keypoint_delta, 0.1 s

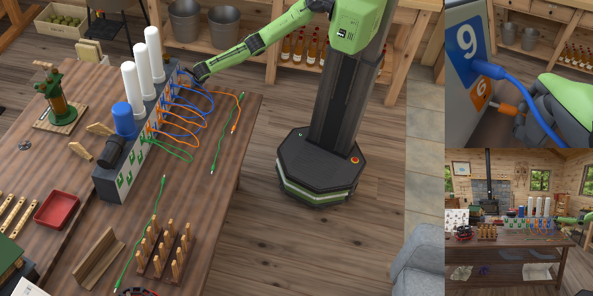R -153 1530 1677, -39 92 -8, 27 20 94, 0, tips 18 38 106, 19 54 108, 7 45 63, -10 43 56. Base. Camera 2345, 0 76 65, 100 0 0

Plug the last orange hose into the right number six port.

R500499499498499494500501503t502514492i503486491m500500500r500500500 B500500500
